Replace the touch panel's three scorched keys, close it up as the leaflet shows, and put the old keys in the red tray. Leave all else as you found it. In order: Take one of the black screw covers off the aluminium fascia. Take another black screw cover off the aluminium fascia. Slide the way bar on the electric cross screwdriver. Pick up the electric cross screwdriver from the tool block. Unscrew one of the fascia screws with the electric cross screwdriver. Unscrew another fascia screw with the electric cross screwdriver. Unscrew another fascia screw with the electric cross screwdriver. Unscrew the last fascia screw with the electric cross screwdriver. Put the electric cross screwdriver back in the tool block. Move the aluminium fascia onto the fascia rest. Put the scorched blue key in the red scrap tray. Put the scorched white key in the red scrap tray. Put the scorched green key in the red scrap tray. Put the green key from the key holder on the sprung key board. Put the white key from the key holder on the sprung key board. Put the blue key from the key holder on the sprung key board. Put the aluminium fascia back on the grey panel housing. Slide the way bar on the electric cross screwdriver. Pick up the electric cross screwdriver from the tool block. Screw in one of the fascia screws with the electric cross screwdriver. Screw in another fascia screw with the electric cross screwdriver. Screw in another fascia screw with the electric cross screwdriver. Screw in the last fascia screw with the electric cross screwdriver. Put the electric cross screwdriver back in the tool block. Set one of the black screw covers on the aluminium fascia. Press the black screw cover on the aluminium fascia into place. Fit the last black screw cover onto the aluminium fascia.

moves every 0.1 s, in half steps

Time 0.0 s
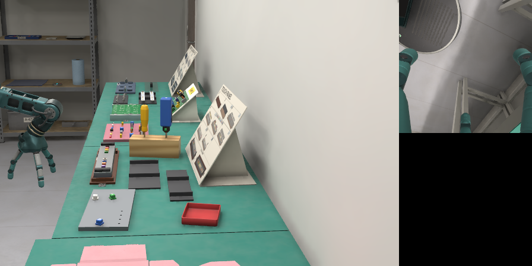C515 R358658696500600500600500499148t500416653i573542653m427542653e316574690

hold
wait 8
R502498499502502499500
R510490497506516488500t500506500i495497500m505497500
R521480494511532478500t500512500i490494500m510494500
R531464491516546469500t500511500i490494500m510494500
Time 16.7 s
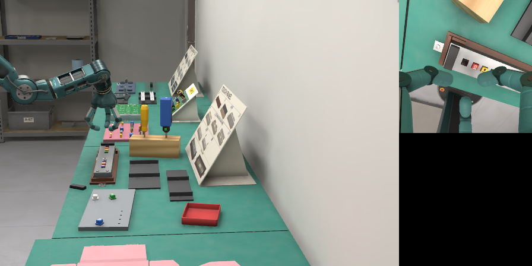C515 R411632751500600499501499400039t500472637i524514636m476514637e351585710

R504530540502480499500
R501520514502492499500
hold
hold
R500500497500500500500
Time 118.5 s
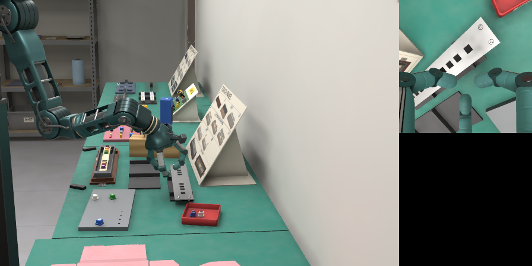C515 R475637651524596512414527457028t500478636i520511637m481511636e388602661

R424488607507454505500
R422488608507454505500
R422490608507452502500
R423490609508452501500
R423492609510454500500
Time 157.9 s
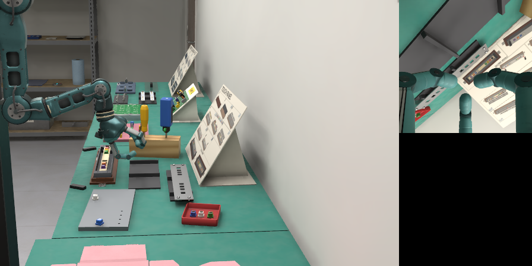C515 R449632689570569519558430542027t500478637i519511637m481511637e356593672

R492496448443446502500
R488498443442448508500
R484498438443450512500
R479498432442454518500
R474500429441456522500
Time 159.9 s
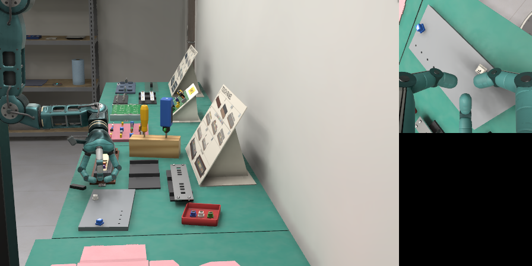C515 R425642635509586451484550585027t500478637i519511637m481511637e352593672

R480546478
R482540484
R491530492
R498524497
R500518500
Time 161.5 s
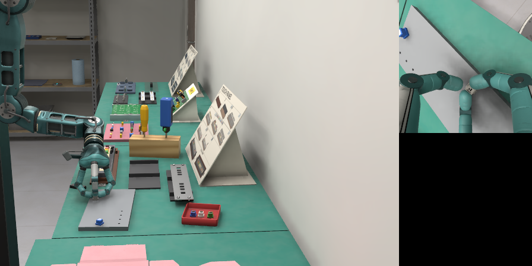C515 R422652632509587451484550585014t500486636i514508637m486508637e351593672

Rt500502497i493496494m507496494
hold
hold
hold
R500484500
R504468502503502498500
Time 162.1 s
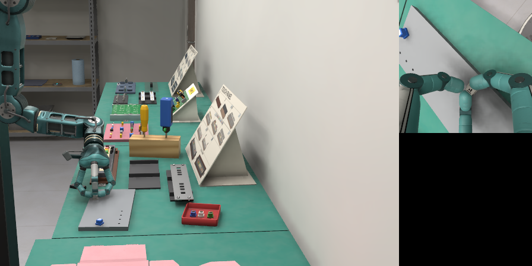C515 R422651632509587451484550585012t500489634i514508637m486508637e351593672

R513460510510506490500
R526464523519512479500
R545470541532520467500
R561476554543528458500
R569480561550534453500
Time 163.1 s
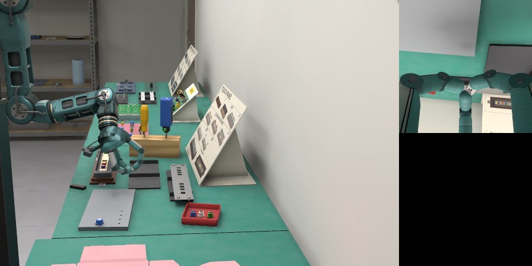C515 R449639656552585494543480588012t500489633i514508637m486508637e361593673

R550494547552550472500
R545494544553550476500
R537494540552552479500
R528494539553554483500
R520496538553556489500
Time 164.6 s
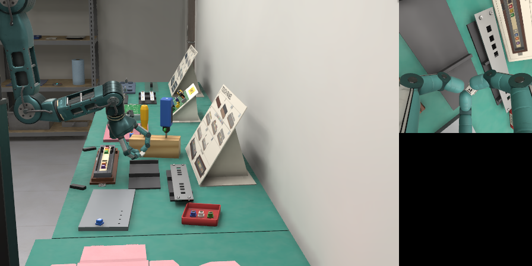C515 R448636690548587508558475422012t500489633i514508637m486508637e366593672

R425504560547542547500
R420506561545538551500
R416508562545534554500
R415512560545528556500
R418518558542524556500
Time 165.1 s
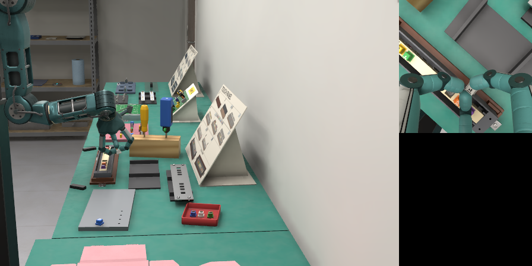C515 R427638707513593535527530409012t500489633i514508637m486508637e358593673

R435522544532516544500
R454526529521510529500
R478518515512504516500
hold
R500500500
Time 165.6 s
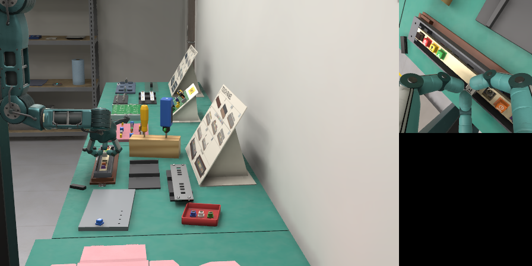C515 R416642714494586550510551414012t500489633i514508637m486508637e356593673

hold
hold
R499512498497502500500
R499524498
R499522498
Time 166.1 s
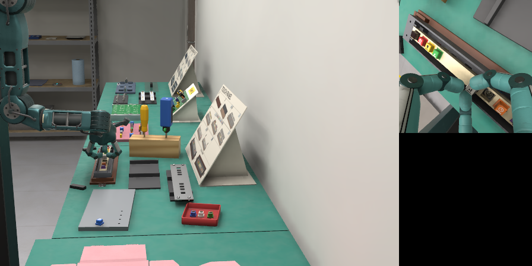C515 R416645714495587549509550414012t500489633i514508637m486508637e355593673

R500514497
R502510499
R500510500
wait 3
Rt500499500i494496495m506496495
Rt500495501i498499497m502499497
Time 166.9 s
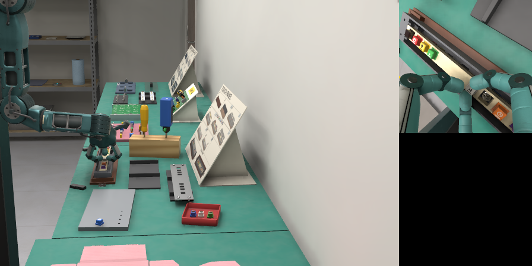C515 R416647714495587549509549414012t500488633i514508637m486508637e356593673

Rt500491503i503502499m497502499
Rt500491503i505503500m495503500
Ri506503501m494503501
Ri503502501m497502501
hold
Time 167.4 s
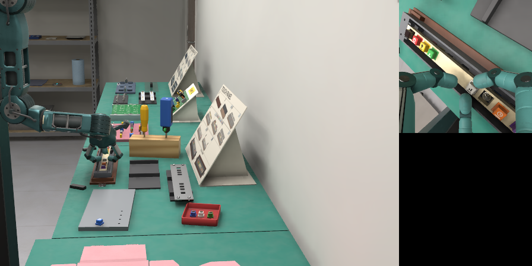C515 R416647714495587549509549414027t500478637i519511637m481511637e356593673

hold
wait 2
R500482500
R501464494498502501500
R503456472495512504500
R508462445489526506500
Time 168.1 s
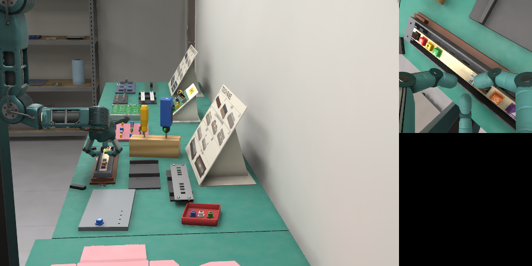C515 R416640710496588547503548412027t500478637i519511637m481511637e354593673

R510466413483544508500
R514470389480556511500
R514476374480564511500
R516480369479568509500
R517484367479570506500
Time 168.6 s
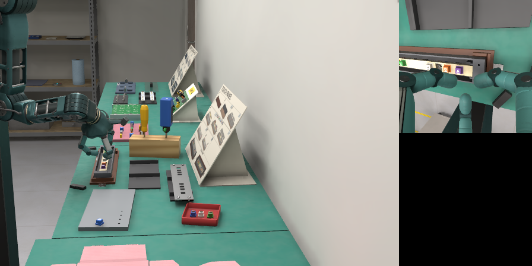C515 R420634680510595531454532417027t500478637i519511637m481511637e349593678

R518488368481570502500
R518492368484570500500
R518494365486570496500
R519494363489572493500
R517496364490572490500
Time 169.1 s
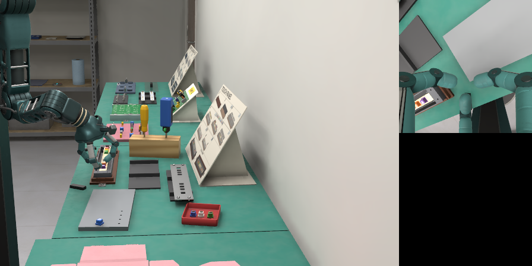C515 R425632645525596511414527457027t500478637i519511637m481511637e352593681

R518498365493572488500
R518502365493570485500
R518506365496570482500
R518510365498568478500
R516514372501564476500
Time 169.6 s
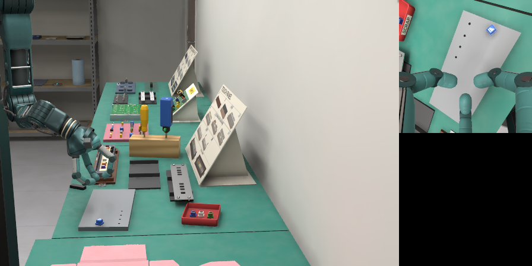C515 R429633611540591490409541512027t500478637i519511637m481511637e357593677

R513520385501558476500
R511526414501544482500
R507528448500528490500
R503518475499514496500
R501508492
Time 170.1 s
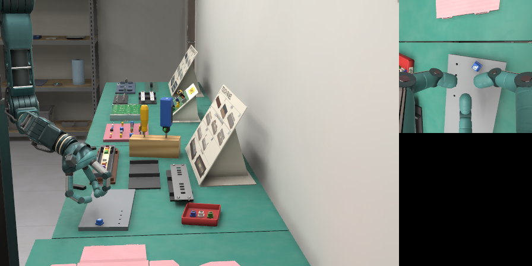C515 R431638595545587479421550537027t500478637i519511637m481511637e360593671

hold
hold
R506518495
R513534487499498498500
R519544479499496498500
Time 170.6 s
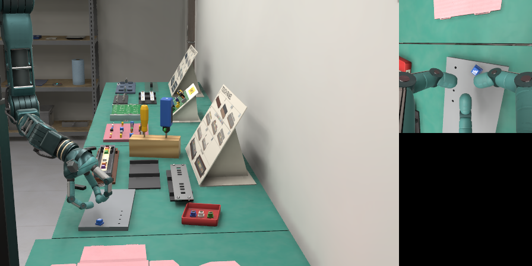C515 R433642593546586479421551536027t500478637i519511637m481511637e361593670

R520544477
R516540482500498500500
R508532491
R503524498
R501518502
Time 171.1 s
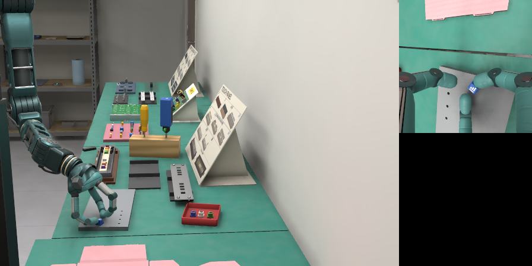C515 R436651590546586480421550535027t500478637i519511637m481511637e364593664

hold
R500502500
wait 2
Rt500506500i495497500m505497500
hold
Rt500506500
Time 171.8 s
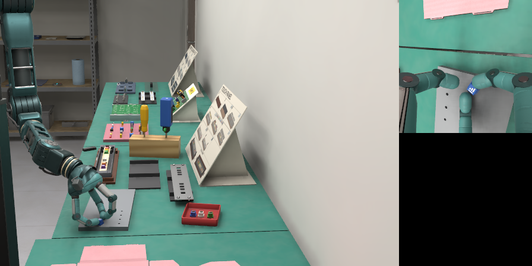C515 R436652590546586479421551535019t500482637i516509637m484509637e365593664

Rt500504500i495497500m505497500
Rt500504500
Rt500501499i497498498m503498498
Rt500501497i495497495m506497495
R500502500t500502497i493496494m508496494
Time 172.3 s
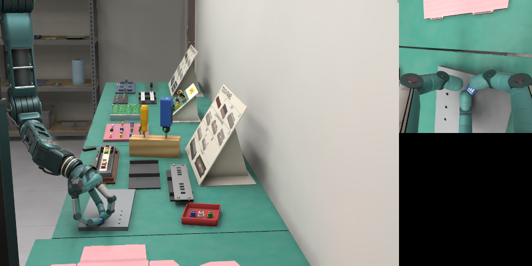C515 R436652590546586479421550535013t500487636i514508637m486508637e365593664

hold
hold
R500484500
R500470503498498501500
R499462511498492504500
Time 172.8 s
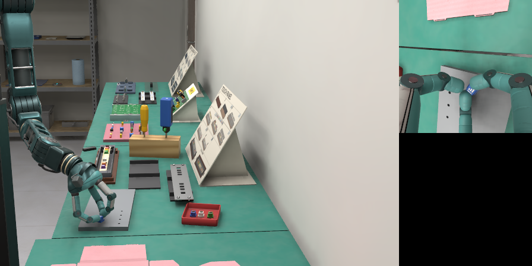C515 R436649590546586479421551534012t500489634i514508637m487508637e364593664

R495464529498484507500
R490464561497472512500
R486468588497458518500
R482474609497446522500
R482478619497438522500
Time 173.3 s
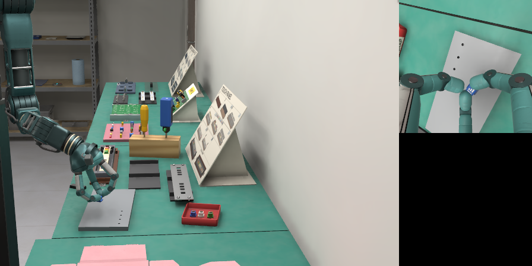C515 R433640607539591489409540508012t500489634i514508637m487508637e360593672

R482482622501436520500
R480486623502434519500
R480490623505434516500
R481490625507434512500
R481492625509432508500
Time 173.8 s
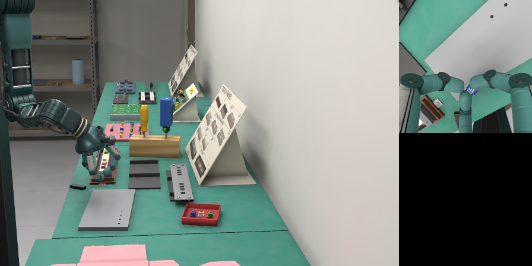C515 R428637639525596508414526457012t500489634i514508637m487508637e356593677

R481494625511432507500
R481496625512432506500
R481498627515432503500
R481500625517434499500
R481502625518434496500
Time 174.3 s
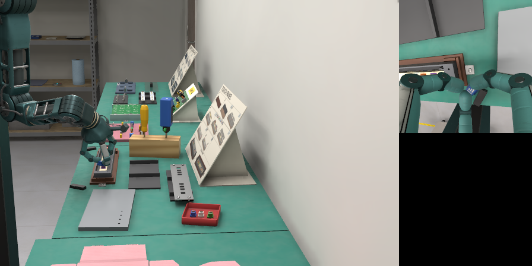C515 R422636672511595528451530418012t500489634i514508637m487508637e353593677

R481506625521434494500
R481510625522436493500
R482514616524442491500
R485520604523450490500
R491524576518462491500
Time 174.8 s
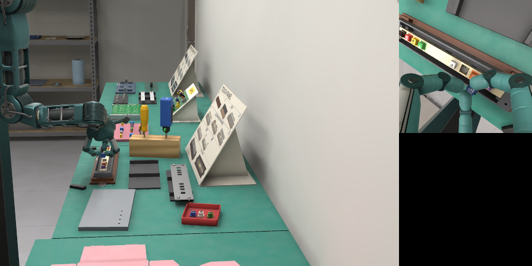C515 R417639702497589545500545411012t500489634i514508637m487508637e355593674

R495524548513476494500
R497516522
hold
R501500502502500499500
hold
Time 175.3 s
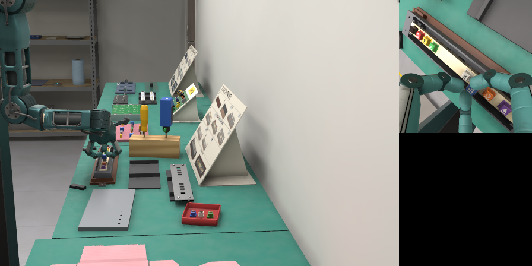C515 R417642708494587550511550414012t500489634i514508637m487508637e357593673

R500502500
R499512498
R500522497500498500500
R500522497
R500514500
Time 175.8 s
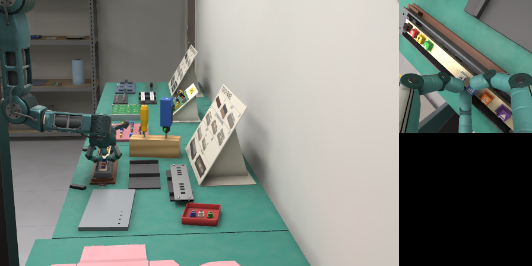C515 R417646708494586550511550414012t500489634i514508637m487508637e358593673

R500510500
R500510500
R500506500
hold
hold
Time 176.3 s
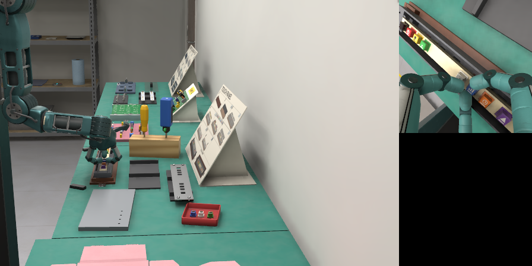C515 R416647708494587550511550414012t500489634i514508637m487508637e358593673

hold
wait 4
Rt500497501i495497496m504498496
Rt500493502i501500498m499501498
Rt500490502i505503499m495503499
Rm495503500
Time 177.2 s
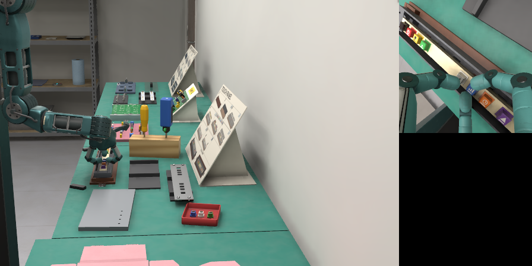C515 R416647708494587550511550414021t500481636i516509636m484509636e358593673

Rt500496501
Ri502501501
hold
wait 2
R500474500
R500450500
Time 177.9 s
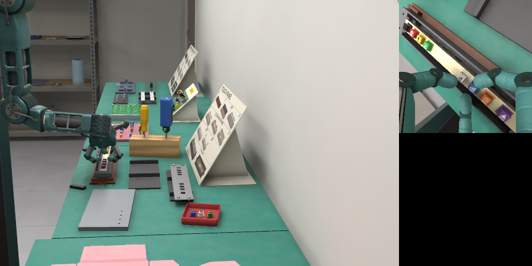C515 R417644708494587550511550414027t500478636i519511637m481511637e358593673

R500438500
R498444501
R500464500
R500486500
hold
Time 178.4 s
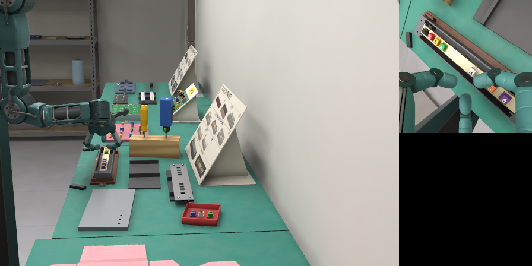C515 R416634708494587550511550414027t500478636i519511637m481511637e356593673

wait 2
Rt500493506i506504506m494504506
Rt500478515i523513516m477513516
Rt500457517i538522517m462522517
Rt500452510i545526509m455526509
Rt500465502i530517501m470517501
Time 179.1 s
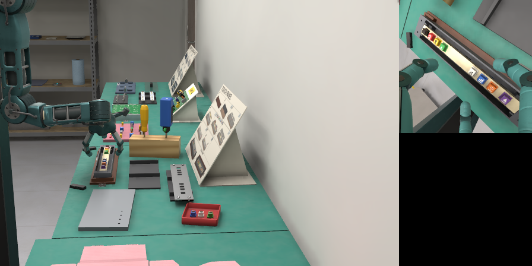C515 R416634708494587550511550414110t500437655i555532655m445532655e357593673

Rt500479497i518510497m482510497
hold
hold
hold
Rt500499500
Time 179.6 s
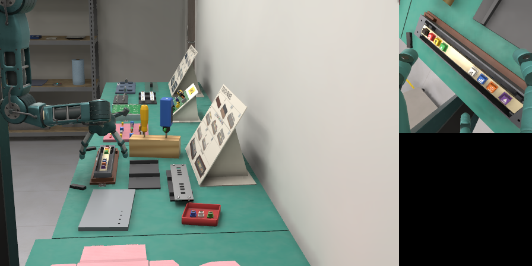C515 R416634708494587550511550414148t500416652i573542653m427542652e357593673

R502498499t500506500i498499500m502499500
R517492492498502501500t500513500i493496500m507496500
R536482481497504502500t500512500i490494500m510494500
R563478470491508505500t500509500i491495500m510494500
R586478460485512504500t500506500i491495500m510494500
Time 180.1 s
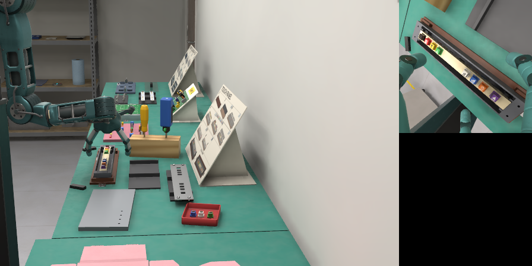C515 R423632704494588548508548413127t500429652i563536653m438536653e363593672

R602482452481518505500i491495500m510494500
R610488449477522506500t500504500i491495500m510494500
R611494447474524506500t500505500i491495500m509495500
R611498447472524504500t500507500i497498500m504498500
R611502447474526503500t500508500i496498500m503498500
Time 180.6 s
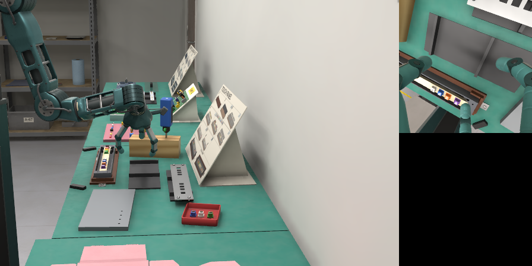C515 R451629691496595530489529405102t500438653i551529653m451528653e387589668

R613506449473526501500t500502500i499500500m501500500
R610512449473528501500i494496499m507496499
R608518450473528498500t500499500i499499500m501499500
R601526453475526497500t500505500i498499500
R589532460478522497500t500503500i497498500m501500500
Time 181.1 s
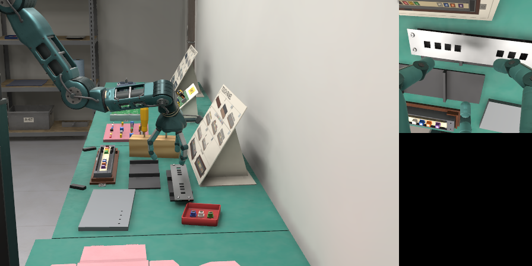C515 R479633677498600508466507406095t500441653i548527653m454527653e408578665

R562534471483516498500t500506500i492495500m507496500
R535532483489508496500t500499500i500500499m499500500
R512522493t500501500i503502500
hold
hold
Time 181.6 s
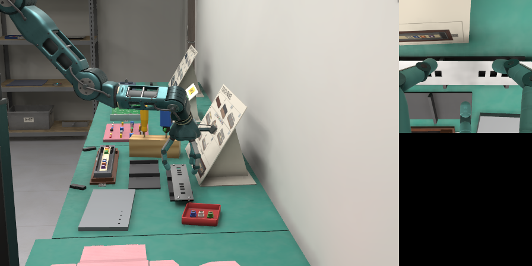C515 R488639672500600500459500409092t500445653i546527652m454527653e416572665

hold
R501524502500502500500
R501546502
R498552501
R498542501
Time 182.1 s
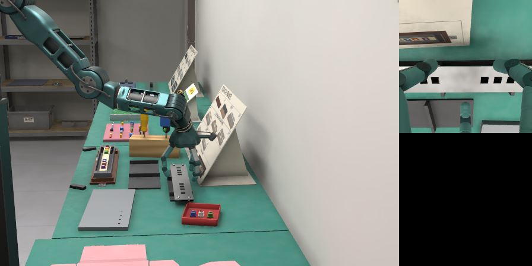C515 R488646672500600500458500409092t500445653i547527652m453527653e417571665

R498528501
R498518501
R499510498
hold
hold
